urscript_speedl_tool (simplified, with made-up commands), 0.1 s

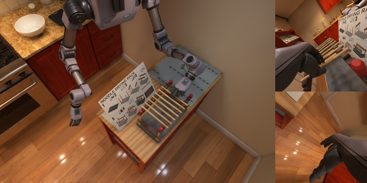R -445 1158 480, -60 79 13, 36 41 -84, 96, tips 15 -12 123, 26 105 124, 5 106 125, -16 106 122, -40 102 103. L 240 975 552, -23 94 -25, 65 34 68, 17, tips 15 -31 124, 22 -63 126, 5 -63 126, -12 -41 61, -27 -38 56. Base. Camera 1204, 0 86 51, 100 0 0

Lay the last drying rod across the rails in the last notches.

right: speedl(in_tool([0.000, 0.000, 0.000, 0.00, 0.00, 0.00]), a=5)
right: rq_move(0)
right: set_thumb([0.000, 0.000, 0.000])
right: set_index([0.000, 0.000, 0.000])
right: set_middle([0.000, 0.000, 0.000])
right: set_ring([0.000, 0.000, 0.000])
right: set_little([0.000, 0.000, 0.000])
left: speedl(in_tool([-0.008, -0.008, -0.041, 0.00, -0.09, -0.25]), a=5)
left: rq_move(210)
left: set_thumb([0.000, 0.000, 0.000])
left: set_index([0.000, 0.000, 0.000])
left: set_middle([0.000, 0.000, 0.000])
left: set_ring([0.000, -0.004, 0.013])
left: set_little([-0.004, 0.003, 0.012])
set_base([0.000, 0.000, 0.00])
